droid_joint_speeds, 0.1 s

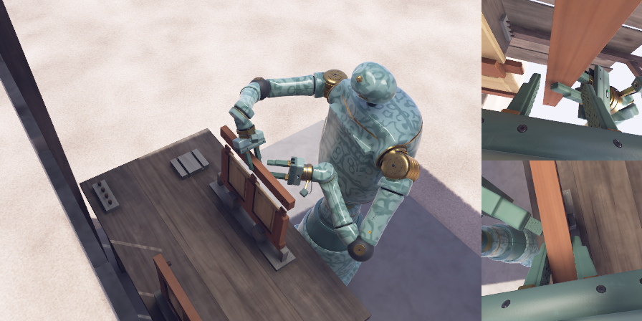R joints 88 21 -66 83 137 -108 -6, 483 -9 1202, -12 48 -87, 97 24 0, 28. L joints 42 31 -64 140 0 -78 -8, 438 24 1201, 89 -45 0, 0 0 100, 57. Torso joints 418. Base. Camera 936 914 2388, -26 -61 -75, -94 35 4

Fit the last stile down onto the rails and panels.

[0.00, -0.02, 0.00, -0.01, -0.01, 0.01, 0.00, 0.84, 0.11, 0.03, 0.00, 0.10, -0.29, 0.20, -0.06, 0.48, 0.000, 0.000, 0.000, 0.00]
